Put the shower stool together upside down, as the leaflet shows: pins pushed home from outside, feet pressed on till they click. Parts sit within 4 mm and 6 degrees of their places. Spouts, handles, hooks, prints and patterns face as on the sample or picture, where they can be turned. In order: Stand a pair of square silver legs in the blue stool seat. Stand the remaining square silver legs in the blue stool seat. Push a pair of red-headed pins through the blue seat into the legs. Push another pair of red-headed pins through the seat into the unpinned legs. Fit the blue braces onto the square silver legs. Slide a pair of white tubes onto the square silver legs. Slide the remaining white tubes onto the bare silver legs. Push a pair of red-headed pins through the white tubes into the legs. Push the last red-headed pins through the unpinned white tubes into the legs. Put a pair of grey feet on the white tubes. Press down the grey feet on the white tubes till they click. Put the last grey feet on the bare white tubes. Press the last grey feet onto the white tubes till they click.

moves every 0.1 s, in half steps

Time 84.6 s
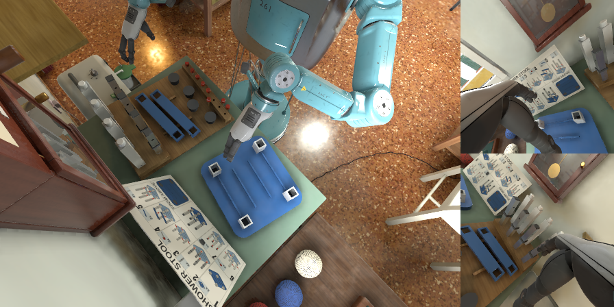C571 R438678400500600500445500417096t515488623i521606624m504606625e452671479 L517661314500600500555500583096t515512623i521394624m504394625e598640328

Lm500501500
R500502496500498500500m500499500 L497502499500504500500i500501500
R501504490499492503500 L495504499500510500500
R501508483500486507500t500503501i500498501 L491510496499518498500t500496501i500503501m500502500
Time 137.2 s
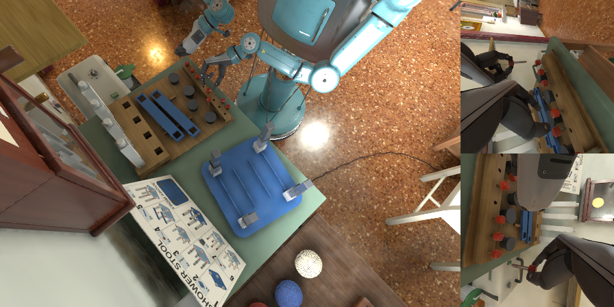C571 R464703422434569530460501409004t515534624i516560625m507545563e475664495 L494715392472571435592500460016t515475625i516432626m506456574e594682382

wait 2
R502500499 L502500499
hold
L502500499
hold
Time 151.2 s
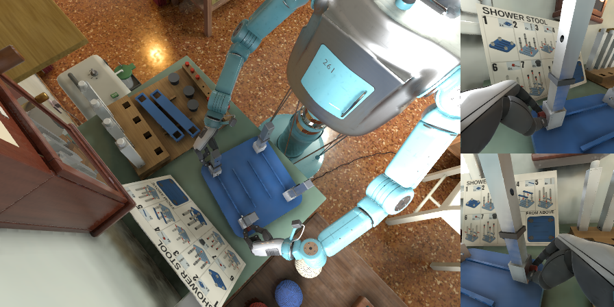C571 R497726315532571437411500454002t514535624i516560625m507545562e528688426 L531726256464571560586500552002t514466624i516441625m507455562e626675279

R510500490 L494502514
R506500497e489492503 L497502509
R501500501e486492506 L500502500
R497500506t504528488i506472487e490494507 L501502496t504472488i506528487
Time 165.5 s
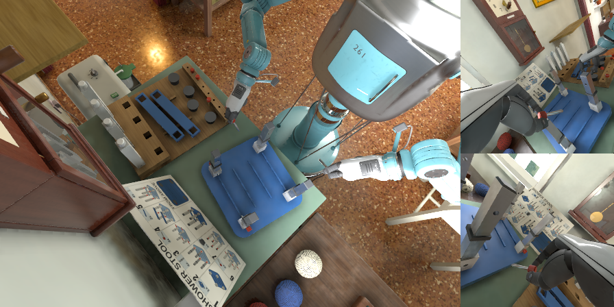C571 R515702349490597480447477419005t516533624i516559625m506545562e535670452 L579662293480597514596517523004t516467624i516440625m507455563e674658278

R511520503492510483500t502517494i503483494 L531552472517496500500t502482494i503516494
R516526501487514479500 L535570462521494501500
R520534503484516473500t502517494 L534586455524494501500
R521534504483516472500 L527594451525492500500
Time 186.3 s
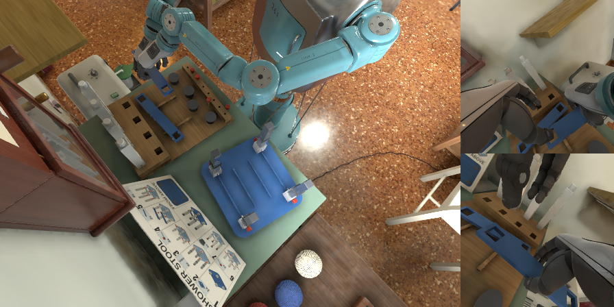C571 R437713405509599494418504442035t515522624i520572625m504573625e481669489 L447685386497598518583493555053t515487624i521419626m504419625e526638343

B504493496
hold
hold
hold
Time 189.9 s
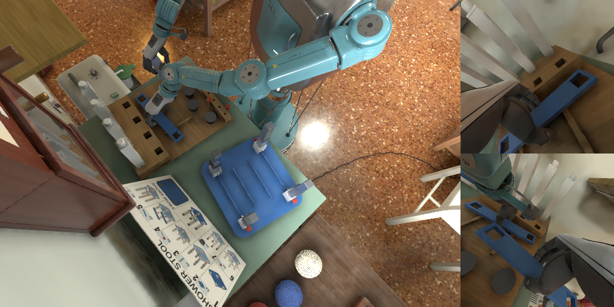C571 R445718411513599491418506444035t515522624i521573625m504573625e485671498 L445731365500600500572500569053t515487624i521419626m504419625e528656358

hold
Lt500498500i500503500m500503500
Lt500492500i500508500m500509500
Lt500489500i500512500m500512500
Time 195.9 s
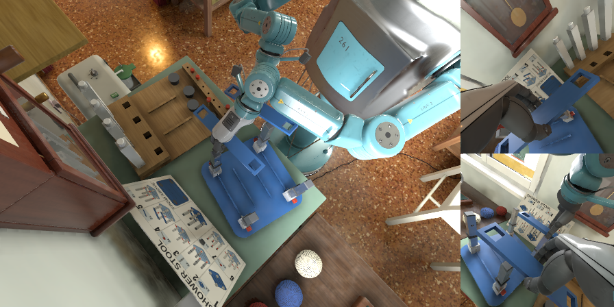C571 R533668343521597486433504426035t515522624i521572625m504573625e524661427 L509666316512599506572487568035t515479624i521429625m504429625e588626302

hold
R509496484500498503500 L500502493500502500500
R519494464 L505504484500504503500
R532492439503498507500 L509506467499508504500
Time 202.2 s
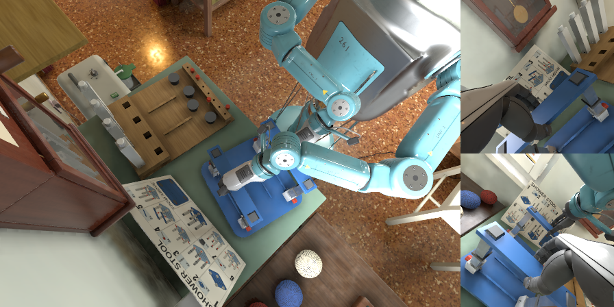C571 R556681310498600502413499450035t516522624i521572625m504573625e540633384 L514681287498600498589503546035t516480624i519430625m505430625e608637282

L500502500
hold
hold
R500516500 L500518500
R500534500 L500536500
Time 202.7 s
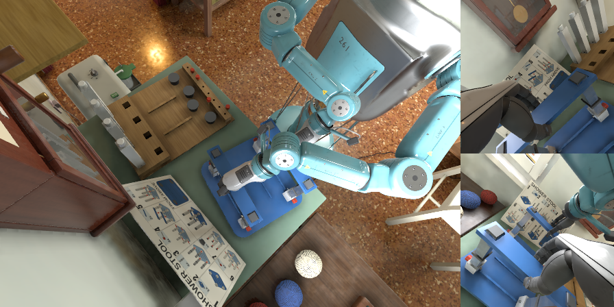C571 R556682310498600502413499450035t516522624i521572625m504573625e540633384 L514683287498600498589503546035t516480624i519430625m505430625e608638282

R500554500 L500554500
R502562501 L501562498e501522506
R502562501 L501564498
R500554500e513546507 L501556498
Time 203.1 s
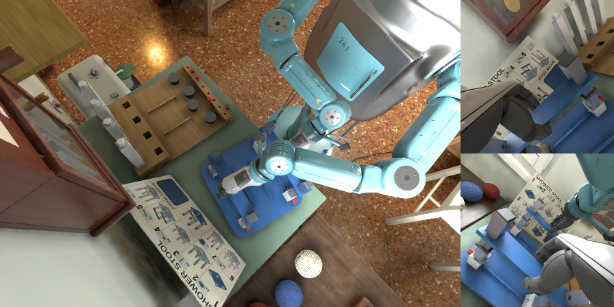C571 R557694310498600502413499450035t516522624i521572625m504573625e542640385 L514695286498600498589503546035t516480624i519430625m505430625e608643283

R500544500e513546507 L500544500
R502530501e511534505 L500530500
R502514501 L500514500
R500504500 L500504500
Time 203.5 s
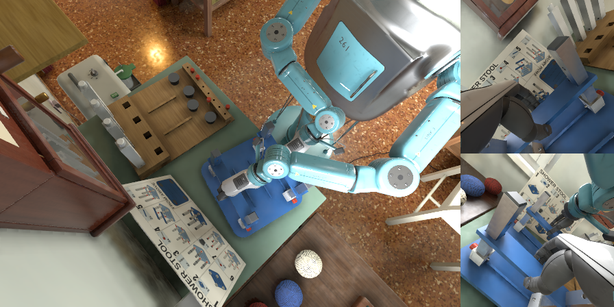C571 R557701310498600502413499450035t516522624i521572625m504573625e544647386 L514702286498600498589503546035t516480624i519430625m505430625e608646285

hold
hold
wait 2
R502500501
hold
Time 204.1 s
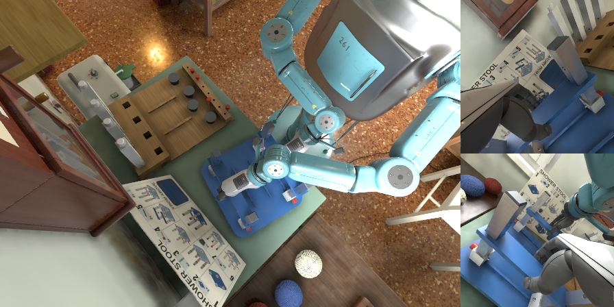C571 R557701310498600502413499450035t516522624i521573625m504573625e544647386 L514702286498600498589503546035t516480624i519430625m505430625e608646285

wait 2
Rt501510498i500493499m500496499 Lt501489498i501508499m500504499
Rt500499500i500499500m500499500 Lt500499500i500501500m500501500
Ri500501500m500501500 Lt500501500i500499500m500499500
Rt500499500i500502500m500502500 Lt500501500i499498500m500498500
Rt500499500i500502500m500503500 Lt500501500i500498500m500497500
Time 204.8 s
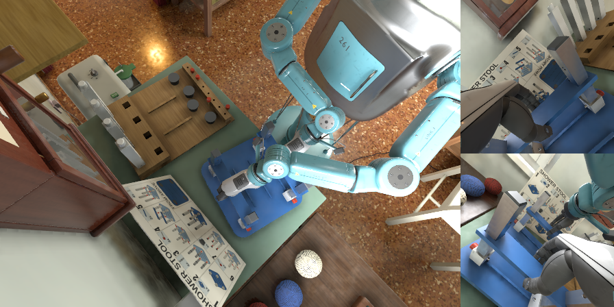C571 R557701310498600502413499450040t516520624i521575625m504575626e544647386 L514702286498600498589503546039t516482625i519427625m505428625e608646285

Rt500498500i500503500m500503500 Lt500502500i500497500m500497500
Rt500493500i500506500m500505500 Lt500506500i501493500m500493500
Ri500505500 Lt499505500
Ri500503500 Lt499503500
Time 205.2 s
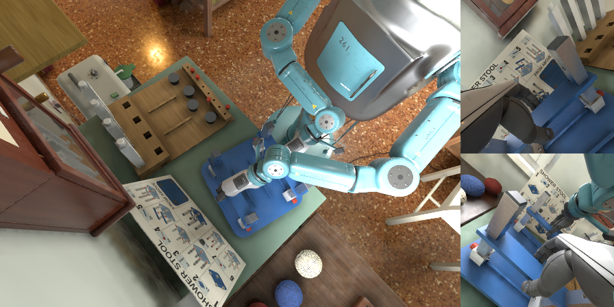C571 R557701310498600502413499450051t516514624i521580625m504580626e544647386 L514702286498600498589503546051t516487625i520421625m505421625e608646285

Li501498500
Lm499499500
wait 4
R500498500 L500498500
hold
hold
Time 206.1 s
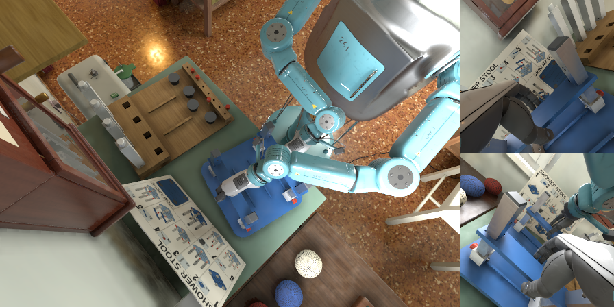C571 R557701310498600502413499450052t515513624i521580625m504580626e544647386 L514702286498600498589503546052t515487625i521420625m504420625e608646285

R500490500 L500490500
R500474500 L502474501
R500458503502496497500 L499460502500506497500
R501448506503486492500 L496456502499516492500
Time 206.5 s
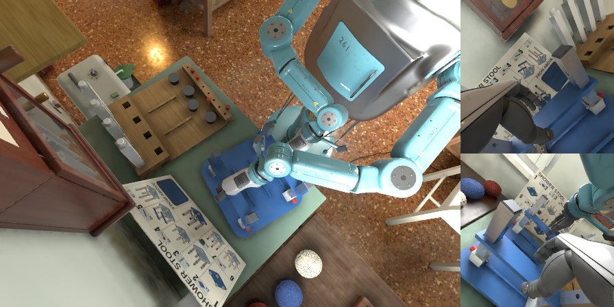C571 R557696310499600502414500449052t515513624i521580625m504580626e543645386 L514697286498600498589502545052t515487625i521420625m504420625e608644284

R498440513504478491500 L492454504497526488500
R495434524504474491500e454450523 L487452508495532486500
R495430534503472492500e446434530 L483448507494534488500t500499500
R495430541502472494500e447432539 L478448506494534491500
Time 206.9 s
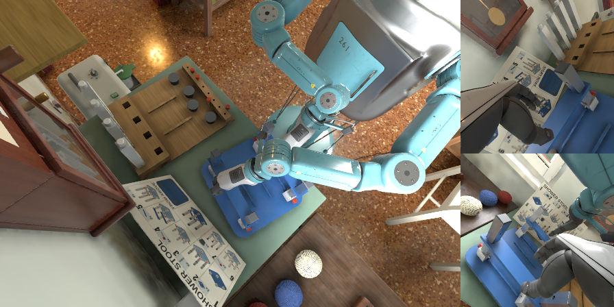C571 R557684314504600505423506437052t515513624i521580625m504580626e533635391 L512688287506600495596496528052t515487625i521420625m504420625e604637285

R493434544500472497500e451438544 L476448505492534494500
R491440543497472500500 L478448504492536497500
R493454537495474504500 L483452500493534500500
R493466527494478505500 L486456495492530501500
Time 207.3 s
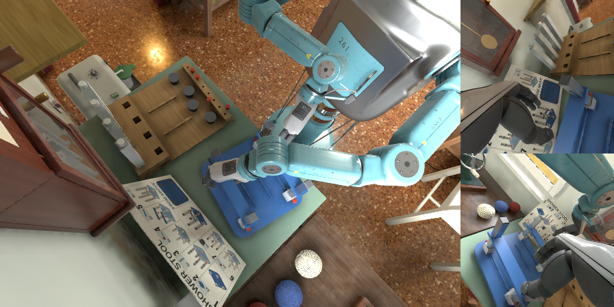C571 R555670324503600503439504421052t515513624i521580625m504580626e524626400 L507676288507599487600493500052t515487625i521420625m504420625e600631288

R494478518494482505500 L492464494493526503500
R496488509496486505500 L495476494496518502500
R498496503498492503500 L498486496497510500500
L500494497499504502500
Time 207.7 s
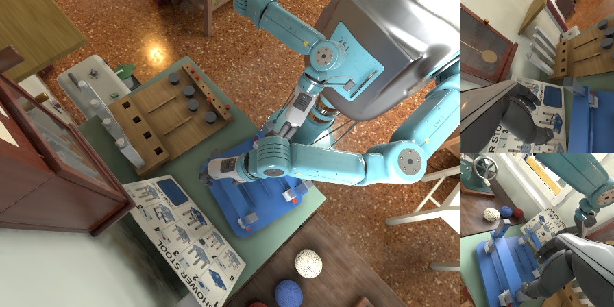C571 R554667326499600500447500415052t515513624i521580625m504580626e522625405 L506670287504598483599494487052t515487625i521420625m504420625e599628288

L500498500
L500500500500500500500
hold
hold
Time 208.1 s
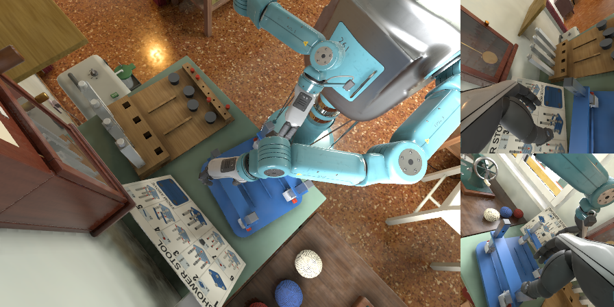C571 R554667326499600500447499415052t515513624i521580625m504580626e522625405 L506670287503598483599494486052t515487625i521420625m504420625e599628288

B501499499
B505494494
B512486483
B520476471
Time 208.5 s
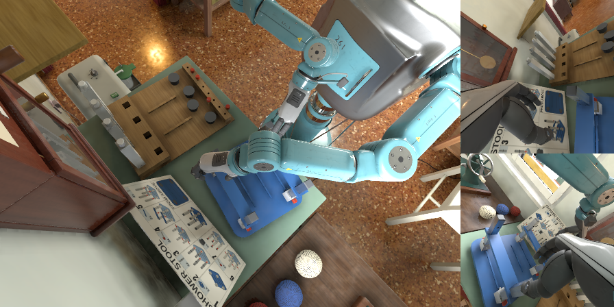C571 R547667330499600500445499417052t516513624i521580625m504580626e518625408 L498670292502599483598495483052t515487625i521420625m504420625e593628290

R492502504 B528467460
B534460452
B537455447
B539452444
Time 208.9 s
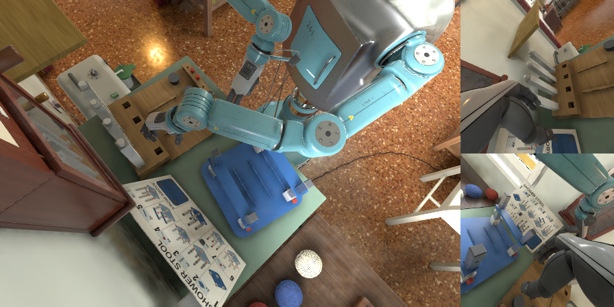C571 R515667351499600500433500426052t516513624i521580625m504580626e500625431 L460670321500598483595494468052t515487625i521420625m504420625e558628303

B539452443
B537454446
B533459452
B528466459
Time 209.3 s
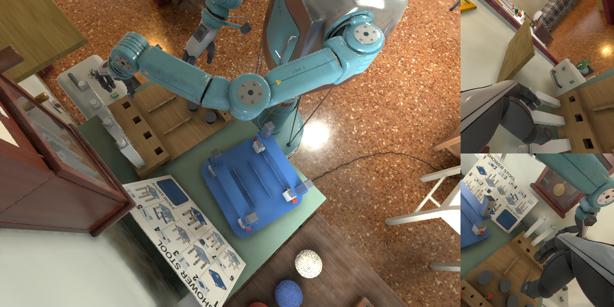C571 R485667379500600500422500437052t516513624i521580625m504580626e483625461 L426670358498598483588494454052t515487625i521420625m504420625e519628326

B521474469
B514484480
hold
hold
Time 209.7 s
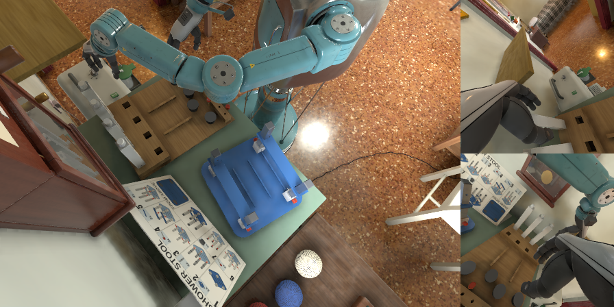C571 R477667389500600500419500441052t516513624i521580625m504580626e477625474 L417670371497598483586494449052t515487625i521420625m504420625e504628337

hold
hold
hold
hold
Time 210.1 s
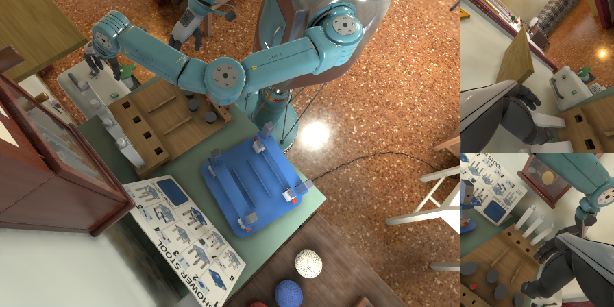C571 R477667389499600500419500441052t516513624i521580625m504580626e477625474 L418670370496598483586494449052t515487625i521420625m504420625e505628336

hold
R500502500e500510500 L500502500
R500512500e501560494 L500512502e498540508
R500524500e508612485 L500526502e496578516
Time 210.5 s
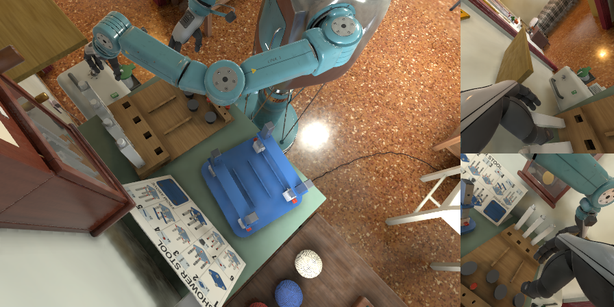C571 R478669388499600500419499441052t516513624i521580625m504580626e478630473 L418672371496598483586495449052t515487625i521420625m504420625e504631337

R498530500e514634477 L498534500e495590521
R498522500e521618472 L499520498e495572521
R502508500e523582475 Le497544520
Re515536487
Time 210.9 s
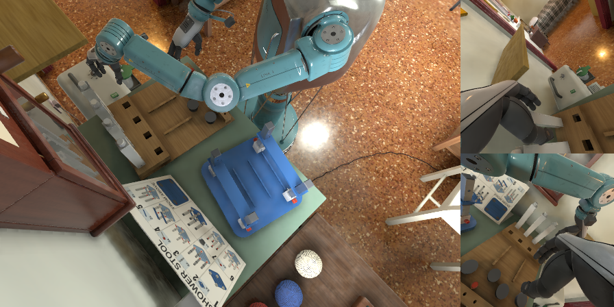C571 R477672388500600500419500441052t516513624i521580625m504580626e481653468 L418675370496599483586495449052t515487625i521420625m504420625e503646341

hold
hold
hold
R495502497498494501500 L499506498500506502500
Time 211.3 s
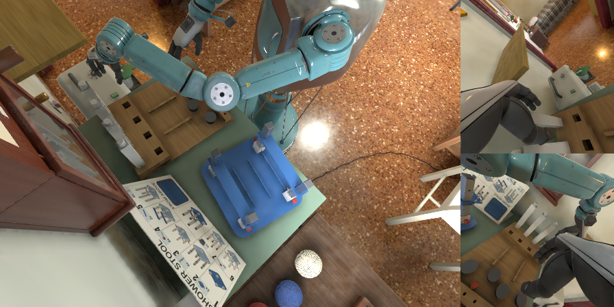C571 R477672388499600500419499441052t516513624i521580625m504580626e482654468 L418675370496598483586495449052t515487625i521420625m504420625e503646341

R489502493498488501500e492490517 L497510495499512504500
R481508491497480503500e488482526 L493518494499518506500
R478512489494474507500e490490533 L489524493496522507500
R479518487492470508500 L487528493496526509500
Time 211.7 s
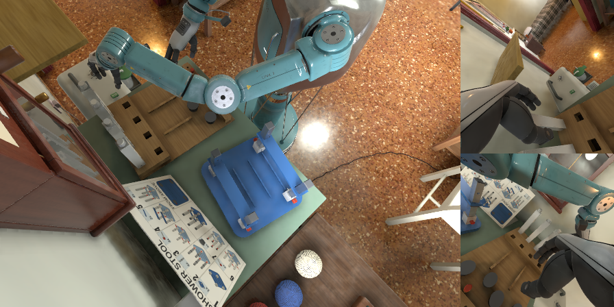C571 R473674386496600496430494429052t516513624i521580625m504580626e480652473 L416679369489598482578497438052t515487625i521420625m504420625e504648340

R483526486491468512500 L487528495493528513500
R485534486492468517500 L489530495490526514500
R489540485491470519500 L488532497490522516500
R491544486491472520500e516538527 L488532499488520518500
